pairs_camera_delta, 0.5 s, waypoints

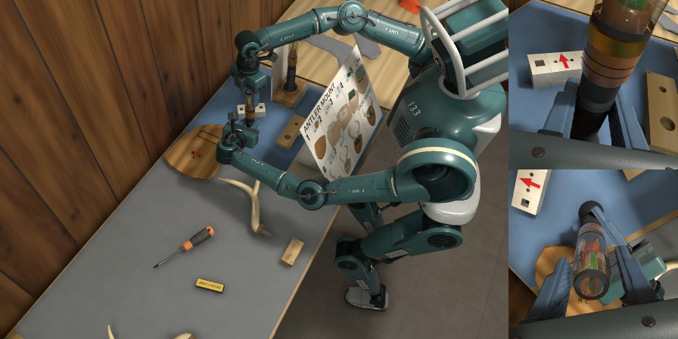R -15 -224 1367, 2 59 81, 68 59 -44, 43. L -10 -161 1470, 36 -52 77, 93 30 -23, 30. Base. Camera 1187, -1 -58 -82

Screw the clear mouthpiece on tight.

R: position x=+0 y=+0 z=+0 rotation rx=-0.9 ry=-32.9 rz=-45.4 | L: position x=+0 y=+0 z=+0 grip=-29
